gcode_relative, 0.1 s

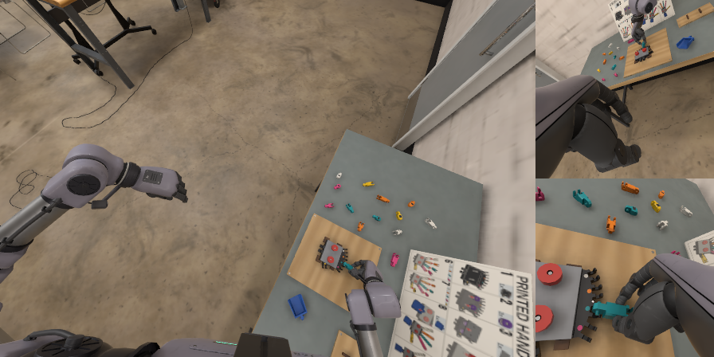R 201 -343 38, -6 27 -96, 64 -73 -24, 4, tips 15 34 124, 22 60 125, 5 45 63, -12 43 56, -28 41 50. L 351 310 299, 0 0 -100, -8 100 0, 19, tips 15 -23 124, 23 -70 125, 5 -43 74, -11 -40 66, -27 -38 59. Base. Camera 218 6 843, 39 4 -92, 11 -99 0

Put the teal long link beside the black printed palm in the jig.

T1 G91 G1 X-1.0 Y0.6 Z-1.9 A-1.7 B-2.7 C0.1 S0.0
T2 G91 G1 X0.0 Y0.0 Z0.0 A0.0 B0.0 C0.0 S18.8
